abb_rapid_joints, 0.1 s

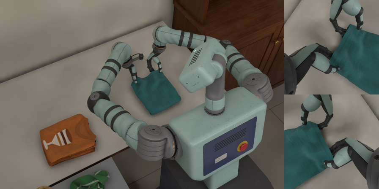R joints 81 36 -53 74 116 -108 67, 558 -67 49, -62 0 -79, 73 38 -57, 33, tips 12 17 104, 18 62 105, 3 62 105. L joints 84 35 -59 72 117 -103 66, 558 50 47, -62 0 -78, -72 37 58, 32, tips 12 -18 105, 18 -62 106, 3 -62 105. Torso joints 146. Base. Camera -353 551 1331, 51 -30 -80, -50 -87 1
T_ROB_R: MoveAbsJ [81.0,35.8,-53.1,73.9,115.7,-107.7,66.7], vmax, fine, tool0;
T_ROB_R: g_MoveTo 32.7;
T_ROB_R: Set_thumb [12.4,16.7,104.2];
T_ROB_R: Set_index [17.8,61.9,104.8];
T_ROB_R: Set_middle [3.1,62.1,105.2];
T_ROB_L: MoveAbsJ [84.5,34.9,-58.7,72.1,117.2,-103.5,66.2], vmax, fine, tool0;
T_ROB_L: g_MoveTo 31.6;
T_ROB_L: Set_thumb [12.4,-17.5,104.7];
T_ROB_L: Set_index [17.5,-61.6,105.6];
T_ROB_L: Set_middle [3.4,-61.8,105.4];
Set_torso [146.4];
Set_base [0.0,0.0,0.0];

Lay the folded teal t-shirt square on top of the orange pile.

T_ROB_R: MoveAbsJ [81.4,35.6,-52.6,73.6,112.6,-106.3,65.3], vmax, fine, tool0;
T_ROB_R: g_MoveTo 38.6;
T_ROB_R: Set_thumb [12.4,13.3,104.2];
T_ROB_R: Set_index [17.8,65.5,104.9];
T_ROB_R: Set_middle [3.1,65.6,105.2];
T_ROB_L: MoveAbsJ [84.7,34.9,-57.9,72.1,113.9,-101.6,64.8], vmax, fine, tool0;
T_ROB_L: g_MoveTo 37.5;
T_ROB_L: Set_thumb [12.4,-14.2,104.6];
T_ROB_L: Set_index [17.5,-64.9,105.5];
T_ROB_L: Set_middle [3.4,-64.2,105.4];
Set_base [-0.1,0.0,0.0];
